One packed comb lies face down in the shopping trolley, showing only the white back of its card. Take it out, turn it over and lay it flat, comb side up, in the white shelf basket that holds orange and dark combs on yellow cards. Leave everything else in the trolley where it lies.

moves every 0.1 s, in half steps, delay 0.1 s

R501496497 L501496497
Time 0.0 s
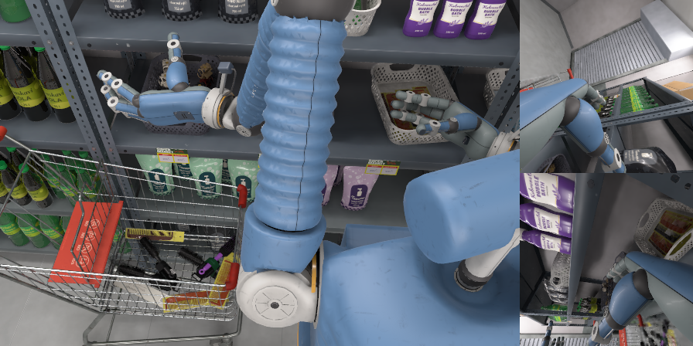C552 R602723472402483500495532594154t526483696i537667699m507668700r478668694e690629412 L432679470452490587585471544154t526517696i537333699m507332700r478331694e520587387

hold
L501496497i502500500m501500500r500517502
R501498497 Li503500500m502500500r500566490
Li504500500m503500500r502593454
Lm503500500r504577417
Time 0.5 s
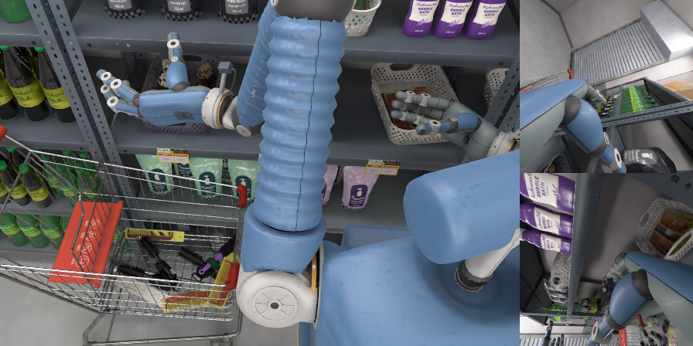C552 R602723472402483500495532594154t526483696i537667699m507668700r478668694e690629412 L432679470452490587585471544154t526517696i540333699m509332700r478402679e520587387

Lr504534428
hold
Lr500499490
Rt500501500i500499500m500499500r500499500 Lt500499500i500501501m500501500
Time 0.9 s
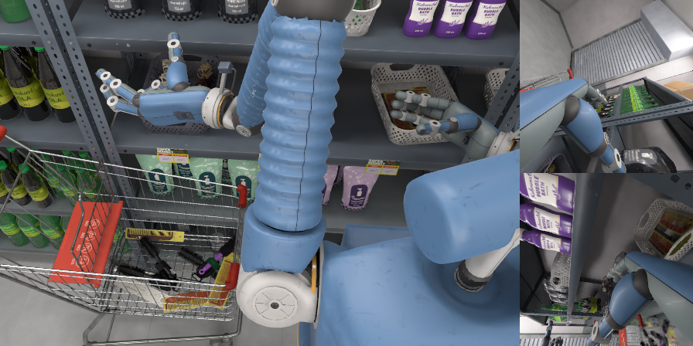C552 R602723472402483500495532594154t526483696i537667699m507668700r478668694e690629412 L432679470452490587585471544154t526518696i541333699m511332700r482436607e520587387

R497490495496502500500t500509502i500491501m500491500r500491500 L496510493496500497500t500491502i500513501m500509500
R492480493489504497500t500511502i500487501m500488500r500488500 L490530487491498491500t500486502i500515501m500512500
R480462488479508496500t500516501i500487500m500488500r500488500 L481560478481496483500t500486501i500511500m500512500
R471446484470510492500i500488500m500488500r500488500 L471584473473494476500i500510499m500512500
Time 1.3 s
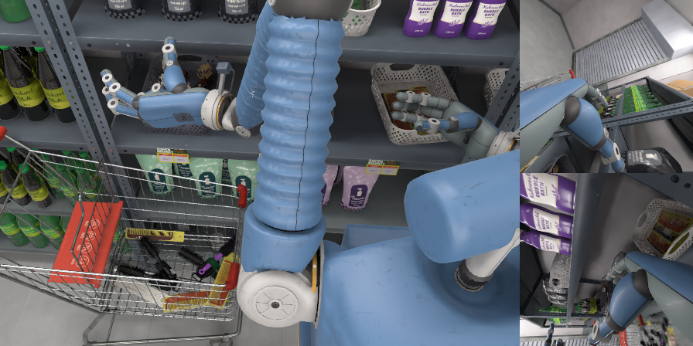C552 R601721472401484504497538592133t527495699i537653700m507656700r478656694e689624410 L431684468450496587583470546134t526506698i541348700m511344700r481435607e517586387

R464436481464512493500t500509499i500488500m500488500r500488500 L465602469467494473500i500511500m500512500
R462432482463514491500t500510500i500487500m500488500r500488500 L462610469464494472500t500500498i500511500m500512500
R462434482461514492500t500512500i500488500m500488500r500488500e439386411 L465612469463494470500t500497498i500512500m500512500
R466434485461514492500t500512500i500488500m500488500r500488500 L465612469462494469500t500490500i500512500m500512500
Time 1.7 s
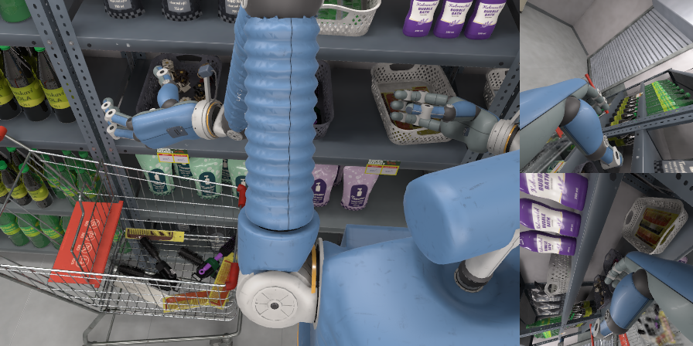C552 R595711469402491516507558581103t527509698i537637700m507640700r478641694e680604395 L424704463449521583576467556113t527500698i541362700m511360700r481435607e507587389

R466436485461512492500t500510500i500488500m500488500r500488500 L466610471462494469500t500488500i500512500m500512500
R465436483463512491500t500509500i500488500m500488500r500488500 L465610469462494469500t500489500i500512500m500512500
R468438484463512491500t500510500i500488500m500488500r500488500 L464610472463494470500t500489500i500512500m500512500
R467440482463512491500t500509500i500488500m500488500r500488500 L464610472463494470500t500489500i500512500m500512500
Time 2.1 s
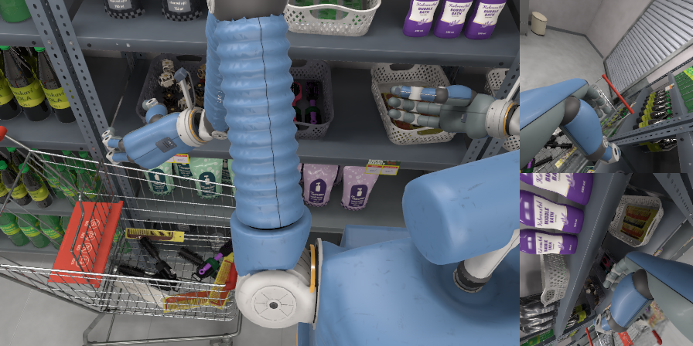C552 R588701468403501525517576563075t527522698i537621700m507625700r478625694e672587376 L418726458452548573568468566083t527486698i541379700m511376700r481435607e496590392

R466444485463512491500t500509500i500489500m500488500r500488500 L464610472463494470500t500489500i500512500m500512500
R466450485463512491500t500510500i500495500m500489500r500495500 L465608474463494470500t500489500i500505500m500512500
R468462484466510492500t500510500i500496500m500495500r500495500 L468596476468494475500t500489500i500505500m500505500
R474470487474508494500t500499500i500499500m500499500r500496500e667578537 L476576481475496480500t500489500m500504500
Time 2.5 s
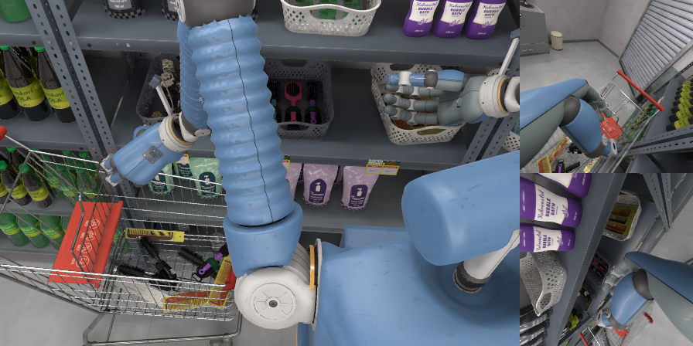C552 R582694465406513531526587542051t527534698i537611700m507611700r478614694e683584363 L411747453460570559560472575056t527472698i541389700m511390700r481435607e484597398

R489470497483506498500t500505499i500494499m500497499e668602562 L481560483480498484500t500488500
R496470505488506500500t500503500i500499500m500498500e632598564 L485550485483498486500t500498500i500502500m500503500r500500499
R493472499487504501500t500505500m500499500 L482550485483498486500t500491498i500506499m500506498r500500496
R480474493477506499500t500503500i501500500m500499500 L474570482479496482500t500498500i500501500m500501500r500501500
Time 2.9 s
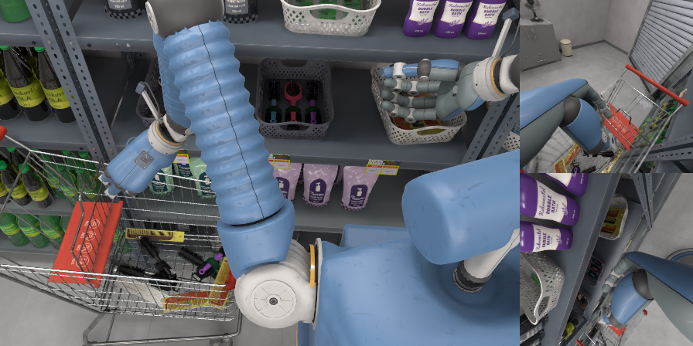C552 R580689465408520535531590530046t527538698i537609699m507609699r478611694e706597370 L408758451466580549556476579043t527462698i541393700m511393699r481435605e473602400

R470470487469508497500t500511498i500495499m500497499 L465592478471494477500t500490498i500503499m500503499r500500498
R462466485463510495500t500501500i500501500m500501500 L457612476467494473500t500500501i500497501m500497501r500500502
R457466485460512495500 L456618474466494471500
R458464487461512496500m500502501 L459618475467496470500
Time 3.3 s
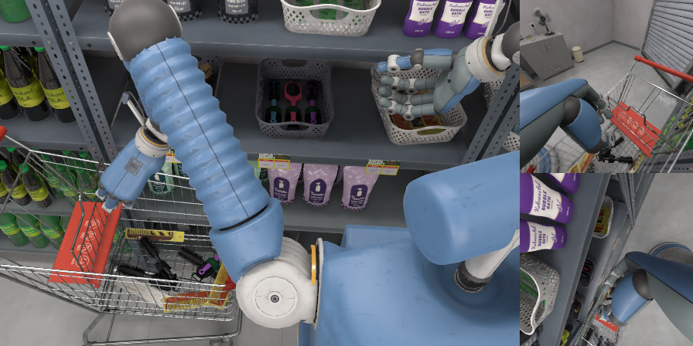C552 R574685464412532536537593508042t527542698i537608699m507610699r478611694e706601377 L402777446477593530549484585040t527458698i541393700m511393699r481435606e452618402

R463466486463512495500 L460616474467496470500
R473470488469508499500 L461616476467496470500e417648528
R479478491477506499500 L461614476468496472500e427658525
R488488495 L466596480476496477500e444640520
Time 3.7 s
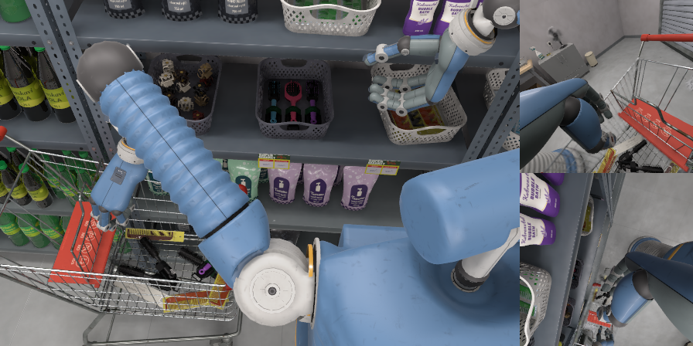C552 R569680462416542535540591486044t527540698i537609699m507610700r478611694e699601382 L396799442495600508544495590041t527459698i541392700m511392700r481435606e436642406

L474572482484498484500e462612514
R500500496499498503500 L486538487493500492500
R503498494
L503498496
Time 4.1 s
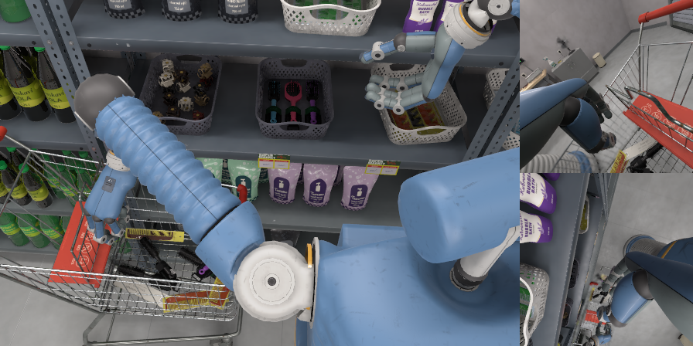C552 R568680462416542534539591484044t527540698i537609699m507610700r478611694e699602383 L392809439503600499542500591041t527459698i541392700m511392700r481435606e431655407

hold
hold
hold
hold
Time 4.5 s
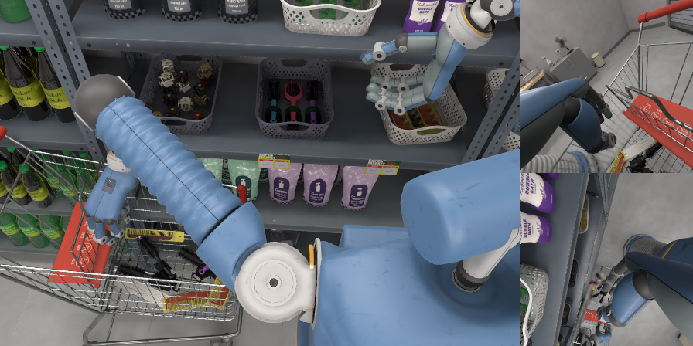C552 R568680462416542534539591484044t527540698i537609699m507610700r478611694e699602383 L393809439502600500543499590041t527459698i541392700m511392700r481435606e431655407

L502494499
R504494495 L503492498
hold
R504496495
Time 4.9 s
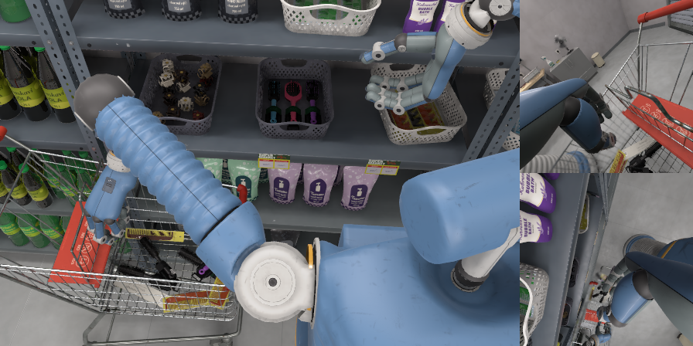C552 R568679462416542534539591484044t527540698i537609699m507610700r478611694e699602383 L393809439502600500543499590041t527459698i541392700m511392700r481435606e431654407

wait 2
R503500496
R503506496e487508510 L503504496e502524508
R503516496e487520510 L503514496e502534508
R503530496e487534510 L503528496e502548508
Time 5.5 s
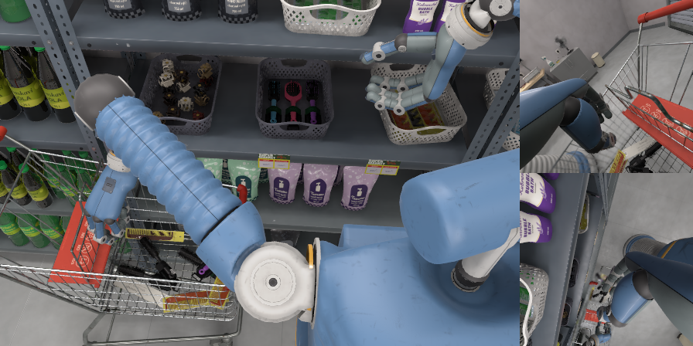C552 R568680462416542534539591484044t527540698i537609699m507610700r478611694e699602382 L393809439502600500543499590041t527459698i541392700m511392700r481435606e431656407

R503540498e491548512 L501540497e502558508
R503552498e492554514 L502550499e503568510
R503558498e491558517 L502556499e503572510
R503558496e490558515 L503556498e503572510
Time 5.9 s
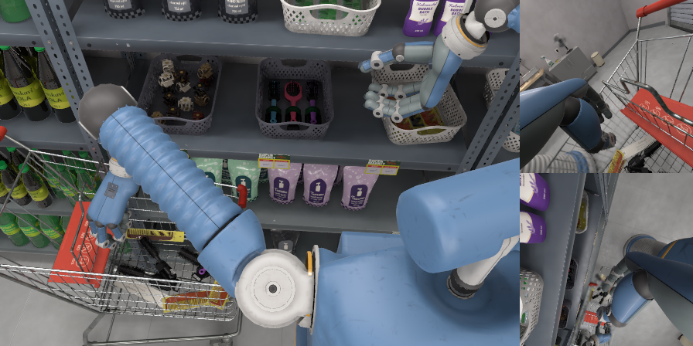C552 R568688462416542534539591484044t527540698i537609699m507610700r478611694e699610383 L393817439502600500543499590041t527459698i541392700m511392700r481435606e431665407

R503552496e491558512 L501550497e502568508
R502552495e491558512 L503550496e501568506
R504550495e491558512 L501548497e501566506
R503548496e489558513 L503546496e501566506
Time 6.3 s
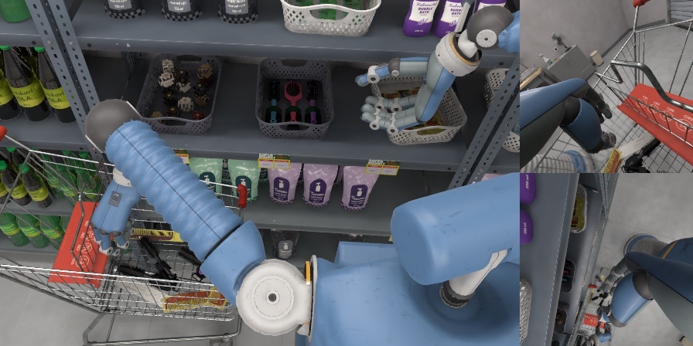C552 R568698462416542534539591484044t527540698i537609699m507610700r478611694e699620383 L393828439502600500543499590041t527459698i541392700m511392700r481435606e431674407

R503548498e491558512 L501546497e504566507
R503550496e491558512 L502548499e502566508
R503552496e492558514 L502550499e502568508
R503550496e491556512 L502548499e502566508
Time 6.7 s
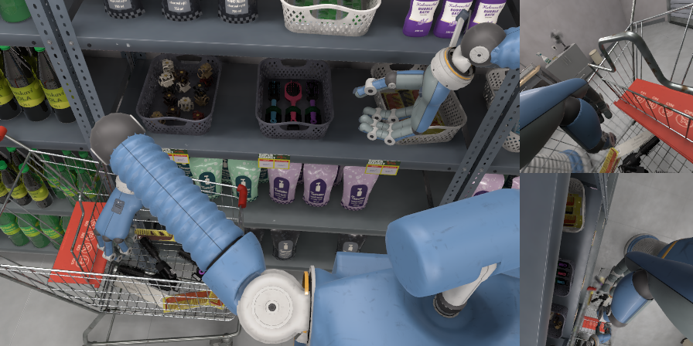C552 R568708462416542534539591484044t527540698i537609699m507610700r478611694e699629383 L393837439502600500543499590041t527459698i541392700m511392700r481435606e431684407

R503550496e491556512 L503548496e502564508
R503550496e491556512 L503548496e502564508
R503546496e491556512 L503544496e501562506
R503548498e491556512 L501546497e501564506
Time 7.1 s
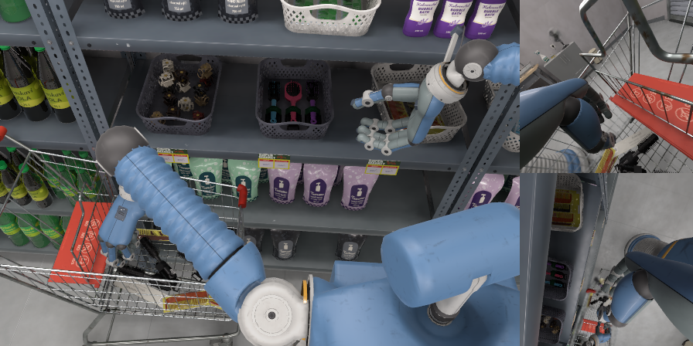C552 R568717462416542534539591484044t527540698i537609699m507610700r478611694e699638383 L393846439502600500543499590041t527459698i541392700m511392700r481435606e431693408

R503546498e491556512 L501544497e501564506
R503548496e491556512 L501546497e502564508
R501548497e491556512 L502546499e504564507
R503548496e491556512 L502546499e502564508
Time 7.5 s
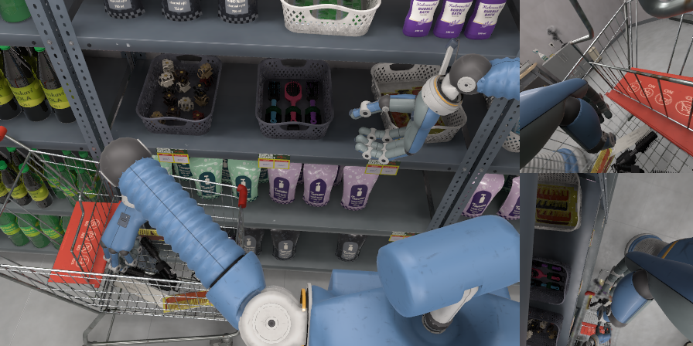C552 R568726462416542534539591484044t527540698i537609699m507610700r478611694e699647383 L393855439502600500543499590041t527459698i541392700m511392700r481435606e431702407

R503548496e491556512 L501548497e501564506
R503544496e491554509 L503542496e501560506
R503536496e490552508 L503534496e502554503
R503524498e490540508 L502522499e502542503
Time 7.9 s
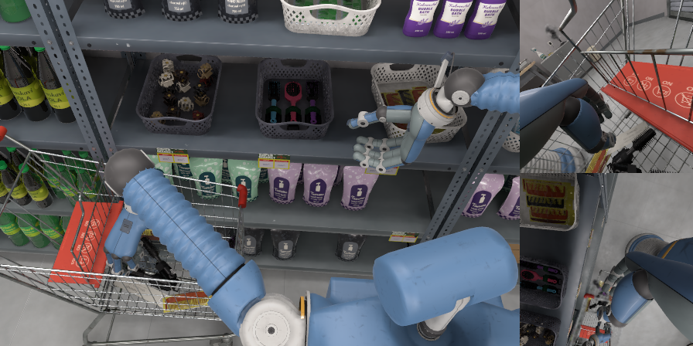C552 R568734462416542534539591484044t527540698i537609699m507610700r478611694e699656383 L393863439502600500543499590041t527459698i541392700m511392700r481435606e431710407

Re490524510
R502502499
hold
L503498496
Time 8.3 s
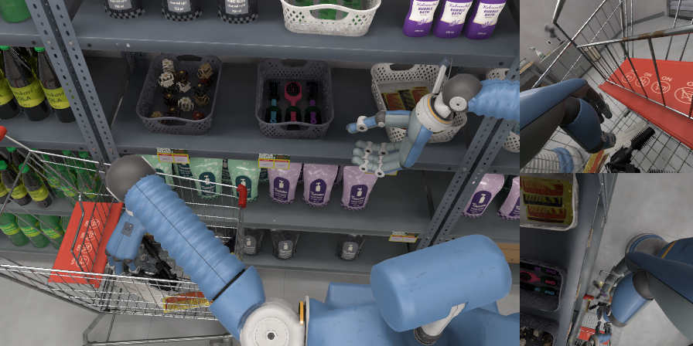C552 R568737462416542534539591484044t527540698i537609699m507610700r478611694e699658382 L393866439502600500543499590041t527459698i541392700m511392700r481435606e431712407

hold
R503498496
L501498497
L500516496
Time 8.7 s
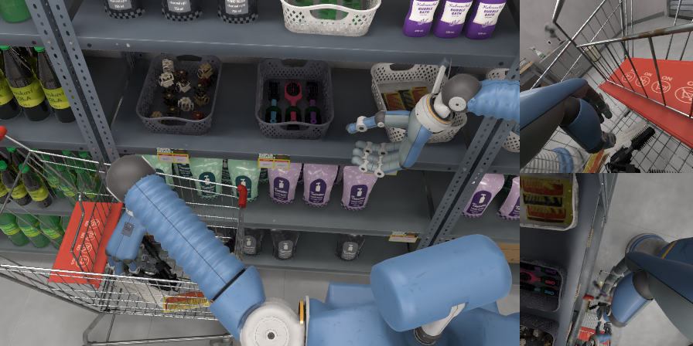C552 R568737462416542534539591484044t527540698i537609699m507610700r478611694e699658382 L393866439502600500543499590041t527459698i541392700m511392700r481435606e431712407

L498538492
L498568488
L495588487500500500500
L494600481
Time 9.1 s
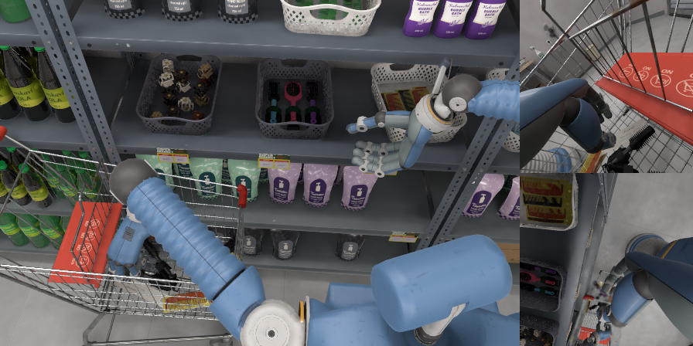C552 R568737462416542534539591484044t527540698i537609699m507610700r478611694e698658382 L392876438502600499543500590041t527459698i541392700m511392700r481435606e431721410

L493604479e507598526
L491598475e509590520
L493590479e510586517
L496570484
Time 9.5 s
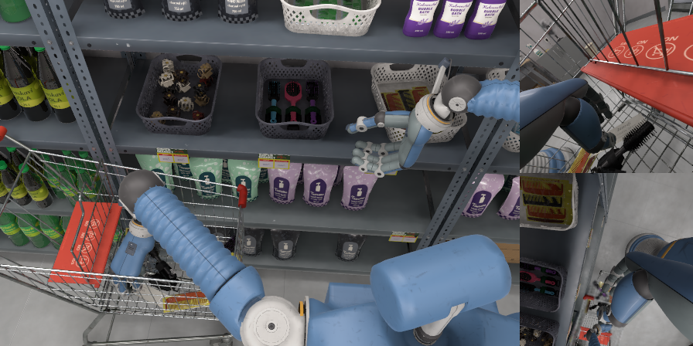C552 R568737462416542534539591484044t527540698i537609699m507610700r478611694e698658382 L390895434503600498543501590041t527459698i541392700m511392700r481435606e432736413

L498550492
L500532496
L501518497
L503508498
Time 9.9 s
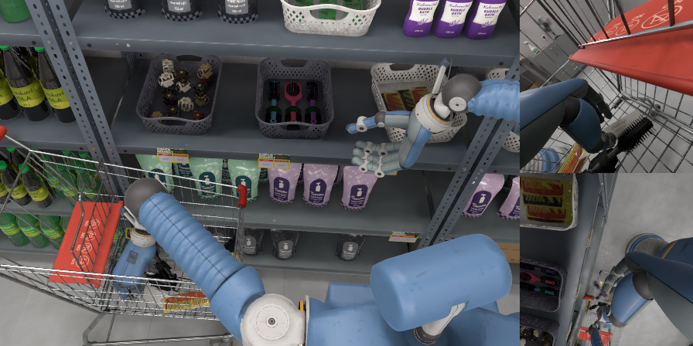C552 R568737462416542534539591484044t527540698i537609699m507610700r478611694e699658382 L390903433503600499543500590041t527459698i541392700m511392700r481435606e433743414

hold
hold
hold
hold
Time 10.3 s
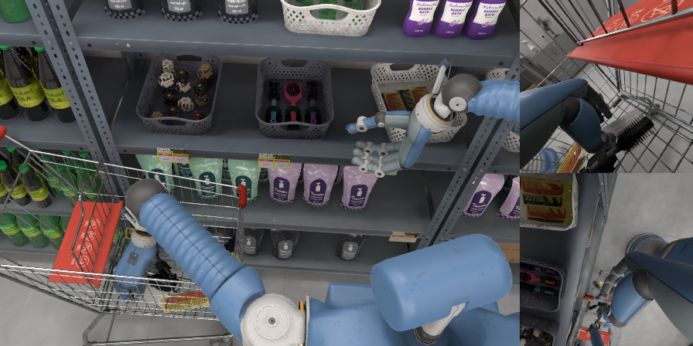C552 R568737462416542534539591484044t527540698i537609699m507610700r478611694e699658382 L390903433502600499543499590041t527459698i541392700m511392700r481435606e433743414

hold
L501494497
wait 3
L500496496
L501498493
L501502493
L502506495
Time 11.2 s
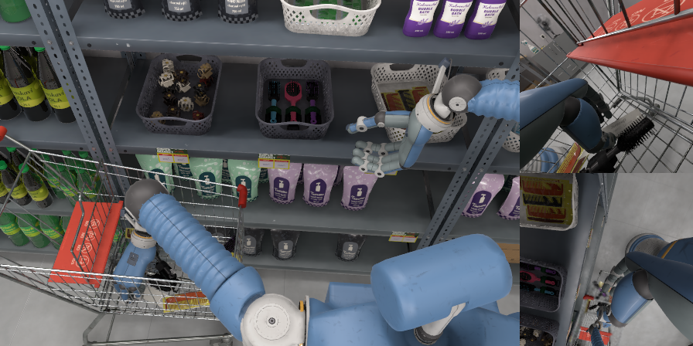C552 R568737462416542534539591484044t527540698i537609699m507610700r478611694e698658382 L390904433502600499543500590041t527459698i541392700m511392700r481435606e433743414

L501510497
L501510497
L501510497
L501494497
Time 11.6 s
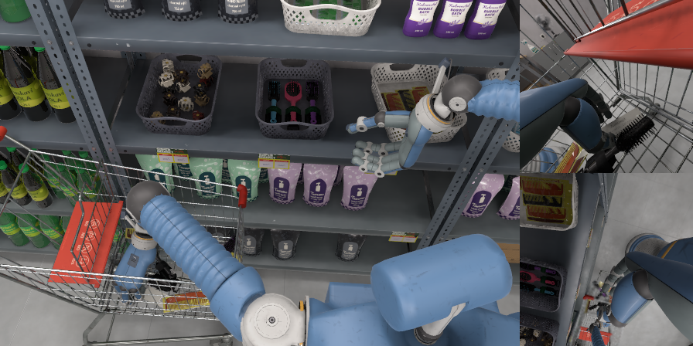C552 R568737462416542534539591484044t527540698i537609699m507610700r478611694e698658382 L390906433502600499543500590041t527459698i541392700m511392699r481435606e434746414

hold
Lm501499500
hold
hold
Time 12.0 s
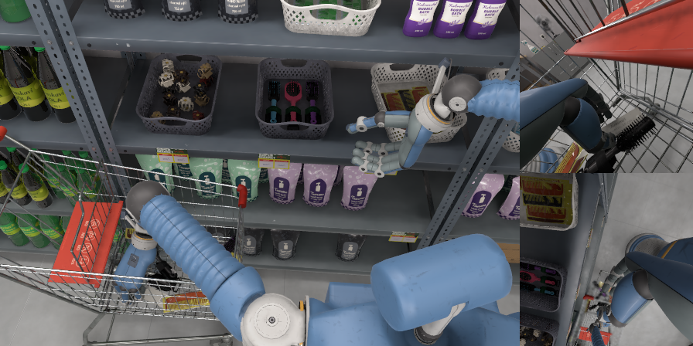C552 R568737462416542534539591484044t527540698i537609699m507610700r478611694e698658382 L390905432502600499543500590041t527459698i541392700m512392699r481435606e433745414

Lm500499500
Lt500495499i500506499m500504500
Lt500494499i500507499m500505500
Lt500495500
Lt500497500i500504500m500505500
Lt500497500i500504500m500505500
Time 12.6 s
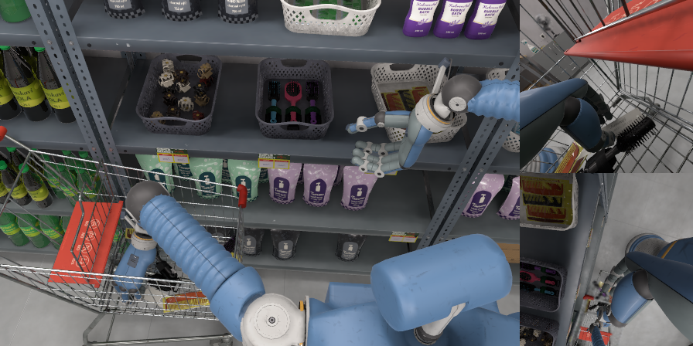C552 R568737462416542534539591484044t527540698i537609699m507610700r478611694e698658382 L390905432502600499543500590030t527454698i541399699m512397699r481435606e433745414

Lt499497500m500505500
Lt499497500i500504500m500505500
Lt500496500i500504500m500505500
Lt500496500i500504500m500505500
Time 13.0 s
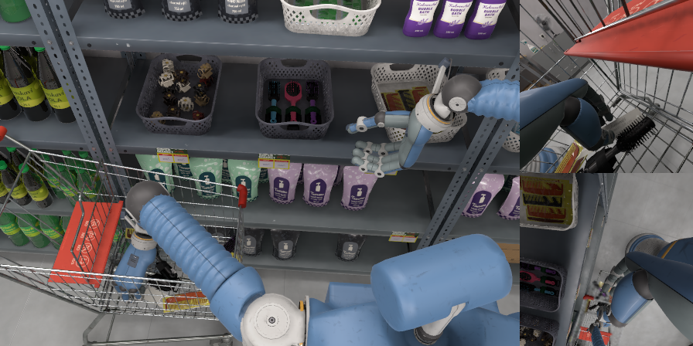C552 R568737462416542534539591484044t527540698i537609699m507610700r478611694e698658382 L390905432502600499543499590021t526450698i541404699m512404700r481435606e433745414

Lt500496500i500504500m500505500
Lt500496500i500504500m500505500
Lt500496500i500504500m500505500
Lt500496500i500504500m500505500
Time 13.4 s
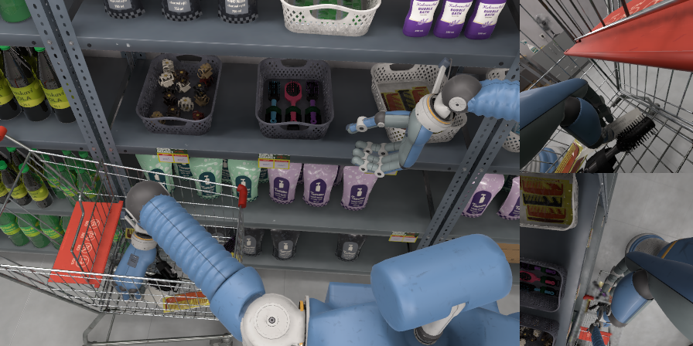C552 R568737462416542534539591484044t527540698i537609699m507610700r478611694e698658382 L390905432502600499543499590010t527445698i541409700m512410700r481435606e433745414

Lt500496500i500504500m500505500
Lt500496500i500505500
Lt500496500i500505500
Lt500496500i500503500
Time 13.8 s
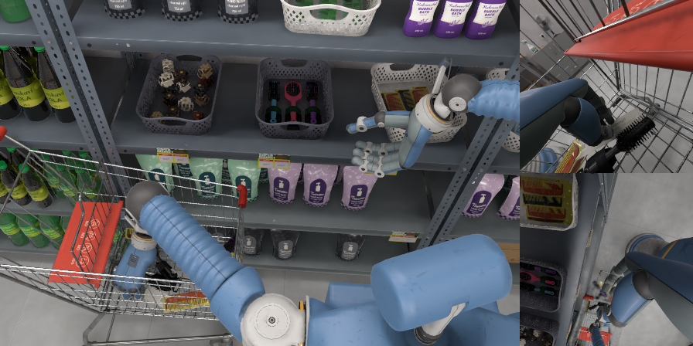C552 R568737462416542534539591484044t527540698i537609699m507610700r478611694e698658382 L390905432502600499543499590000t527440698i541414700m512415700r481435606e433745414

L502498499t500496500
L502500499t499496500
Lt500498499i500502499m499502499r500500499
L501500497t500496498i500503499m499503499r500500496
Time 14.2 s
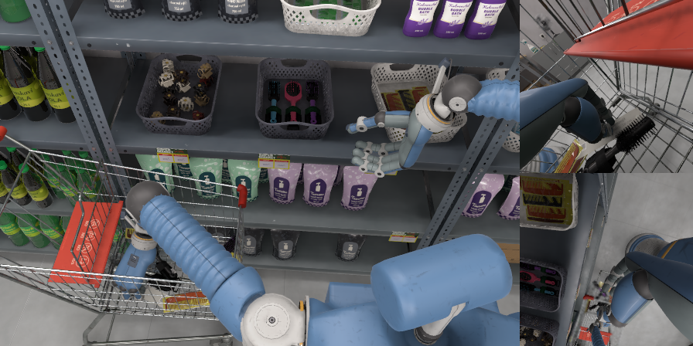C552 R568737462416542534539591484044t527540698i537609699m507610700r478611694e698658382 L390906432502600499543500590000t527436698i541416700m512416700r481435606e433745414

L501500497t501494498i499504499m499504498r500500495
L501500497t500497499i500502499m500502499r500500495
Lt500499500i500501500m501500500r500500495
Lt500498500m500501500r500499496
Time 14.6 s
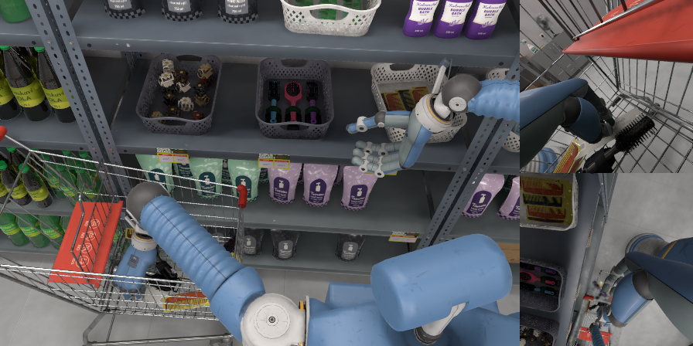C552 R568737462416542534539591484044t527540698i537609699m507610700r478611694e698658382 L390906432502600499543500590000t527435697i542418699m511418699r481435601e433746414

Lt500495498i499502499m500502499r500499496
Lr500499496
Lr500499496
Lt501496499r500499497
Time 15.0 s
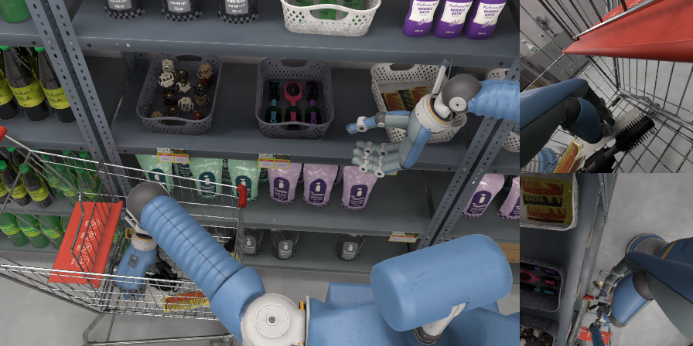C552 R568737462416542534539591484044t527540698i537609699m507610700r478611694e698658382 L390906432502600499543499590000t526435697i541418699m511418699r481434595e433746414

L504494500t500502500i500496500m500495500r500500501
Lt500514501i501484501m500483502r500502508
Lt500520501i502480501m501477501r500500510
L503494501t500519501i500485500m500482500r500501509
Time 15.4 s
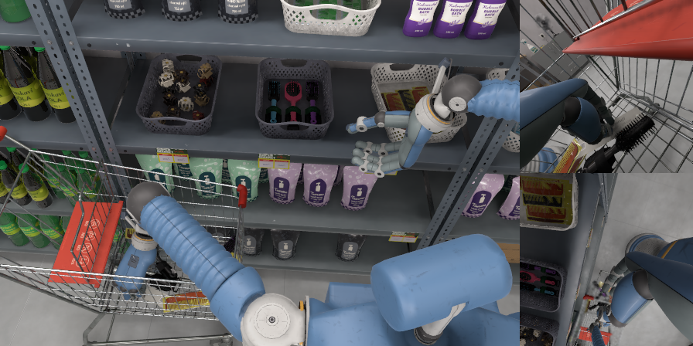C552 R568737462416542534539591484044t527540698i537609699m507610700r478611694e698658382 L390906433502600499543499590009t527442697i542408699m511407700r481435599e434746414

Lt500514501i499489500m500488500r500501506
L502494499t500505500m499496500r500501503
Lm500499500
Lt500499500m500501500
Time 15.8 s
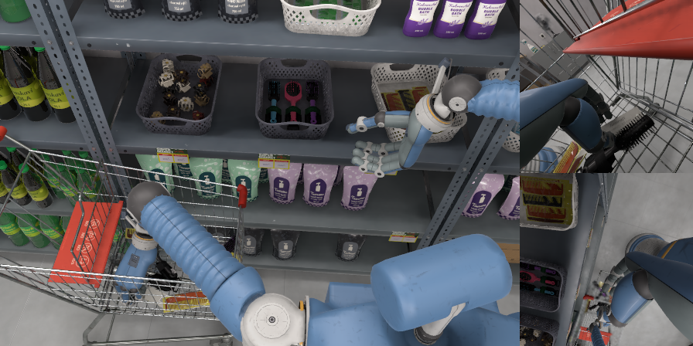C552 R568737462416542534539591484044t527540698i537609699m507610700r478611694e698658382 L390906433502600499543500590040t527458698i541393700m511392700r481436606e434746414

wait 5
L502496499
L501498502
L501500502
L503502501
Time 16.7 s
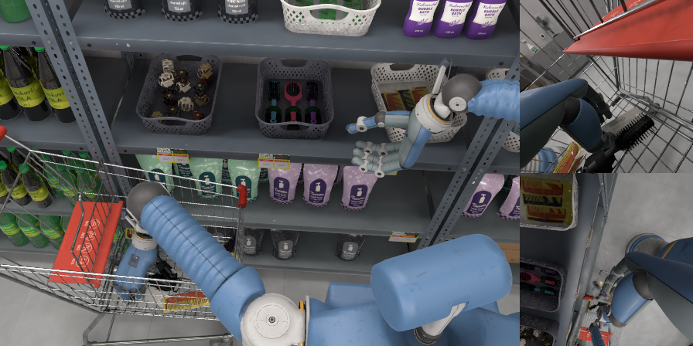C552 R568737462416542534539591484044t527540698i537609699m507610700r478611694e699658382 L390906433502600499543499590039t527458698i541393700m511392700r481436606e434746414

L502504499
L502504499
L501494497
L501494497
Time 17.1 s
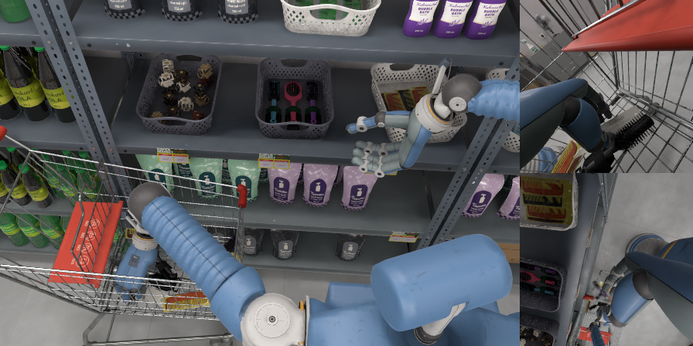C552 R568737462416542534539591484044t527540698i537609699m507610700r478611694e698658382 L390907433502600500543499590039t526457698i541393700m511392700r481436606e434747414

hold
L502496499
hold
Lt500501500
Lt500498500i500502500m500503500
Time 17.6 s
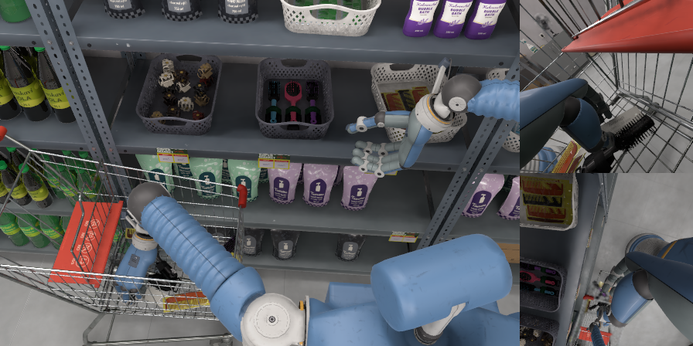C552 R568737462416542534539591484044t527540698i537609699m507610700r478611694e698658382 L390907433502600500543499590039t526457698i541393700m511392700r481436606e434747414

Lt500495500i500505500m500505500
Lm500505500
Lt500495500i500505500m500505500
Lt500499500i500505500m500500499
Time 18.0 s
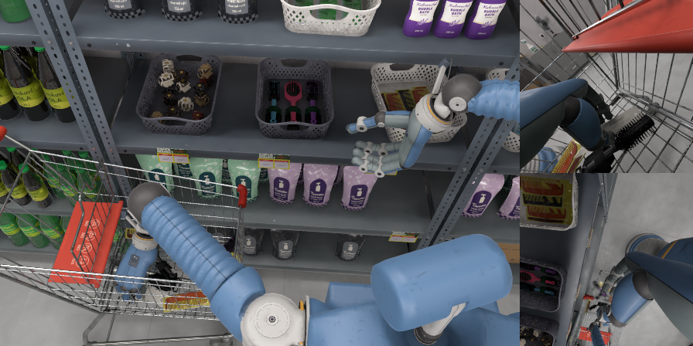C552 R568737462416542534539591484044t527540698i537609699m507610700r478611694e698658382 L390907433502600499543499590031t526454698i541398700m511396700r481436606e434747414

L502498499t500500499i500505500
Li500505500
Lt500499500i500501500
Lt500495499i500502499m500501500r500500499
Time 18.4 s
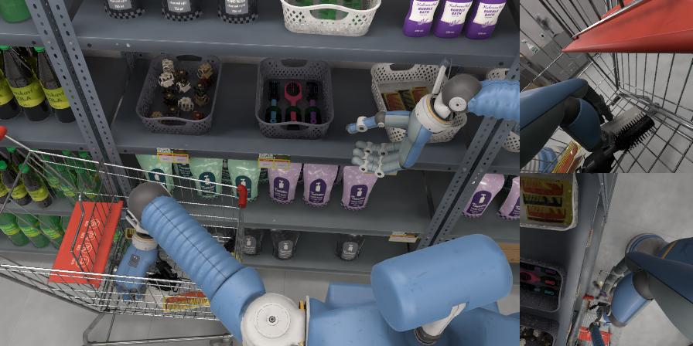C552 R568737462416542534539591484044t527540698i537609699m507610700r478611694e698658382 L390907433502600499543500590030t526454698i542402700m511396699r481436606e434747414

Lt501491499i500503499m500503500r500500495
hold
Lr500500495
Lr500500495
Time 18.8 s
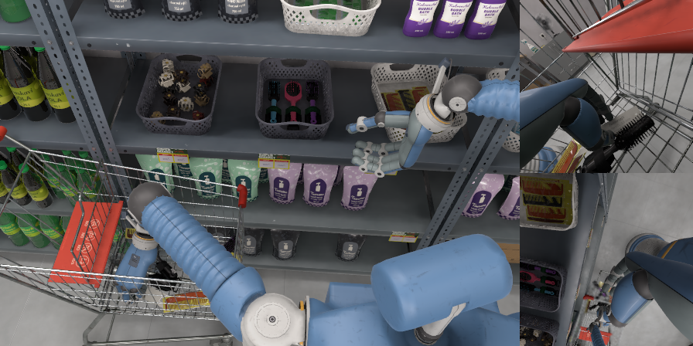C552 R568737462416542534539591484044t527540698i537609699m507610700r478611694e698658382 L390907433502600499543500590029t527453698i542401700m511396700r482436601e434747415

L501496497r500499495
Lr500499496
L501498497r500499496
Lr500499496
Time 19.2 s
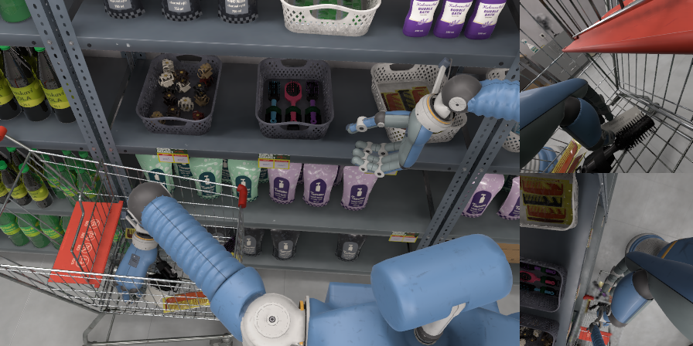C552 R568737462416542534539591484044t527540698i537609699m507610700r478611694e698658382 L390907433502600499543500590029t526453698i542401700m512396700r481434595e434747414

hold
Lr500498497
hold
hold
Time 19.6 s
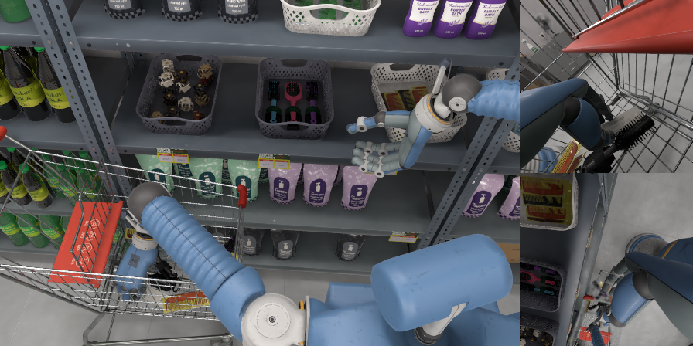C552 R568737462416542534539591484044t527540698i537609699m507610700r478611694e698658382 L390907433502600499543500590029t526453698i542401700m511396700r481432591e434747414

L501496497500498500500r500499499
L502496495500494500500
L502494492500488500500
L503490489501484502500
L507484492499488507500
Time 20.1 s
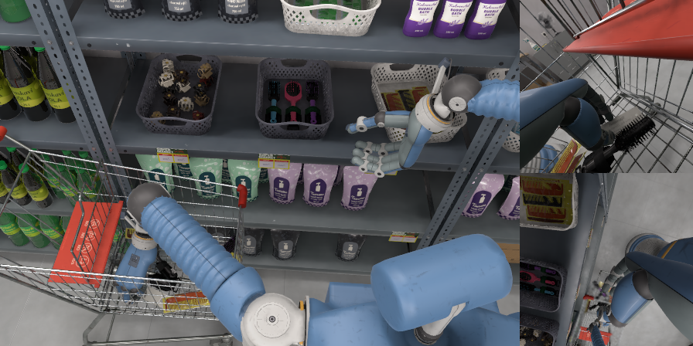C552 R568737462416542534539591484044t527540698i537609699m507610700r478611694e698658382 L390907433502600499539500592028t526453698i542402700m512395700r481431590e433747414

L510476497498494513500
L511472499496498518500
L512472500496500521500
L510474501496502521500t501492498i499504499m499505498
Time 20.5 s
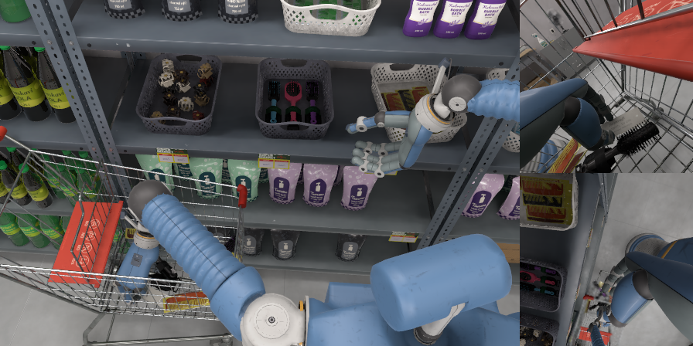C552 R568737462416542534539591484044t527540698i537609699m507610700r478611694e699658382 L391904432495600499535503594022t527448697i542404700m511398699r481431590e437744417

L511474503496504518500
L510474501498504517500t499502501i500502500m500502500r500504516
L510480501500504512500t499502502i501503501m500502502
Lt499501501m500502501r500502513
